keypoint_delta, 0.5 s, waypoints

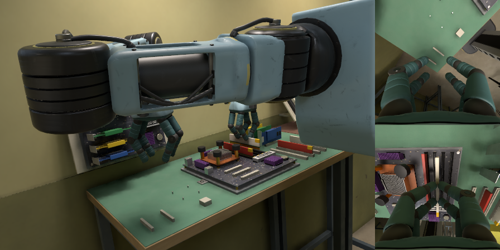R 153 270 957, -5 100 -5, 82 7 57, 0, tips 19 -8 130, 19 8 131, -19 8 130, -19 -8 130. L -87 199 637, 0 100 0, 96 0 -29, 33, tips 19 24 131, 19 -24 131, -19 -24 131, -19 24 131. Base. Camera 350, -2 22 98, 99 11 0

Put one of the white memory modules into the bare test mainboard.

R493508498498501501497501501t500516491i500473483m500475485r500526484 L501500500499500500499500500t501500500i500500500m500500500r500500500 B500500500
